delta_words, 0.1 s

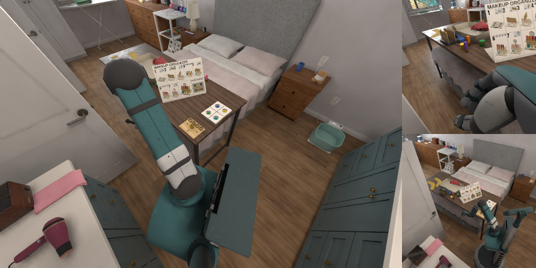R -407 670 539, -72 69 6, 16 9 98, 16, tips 15 31 124, 21 62 125, 4 62 125. Base. Head -70 55. Camera 1648, 0 82 58, 100 0 0

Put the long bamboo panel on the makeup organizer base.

R right 0 tipaway 0t500500500i500501500m500500500 B564498467 E500500
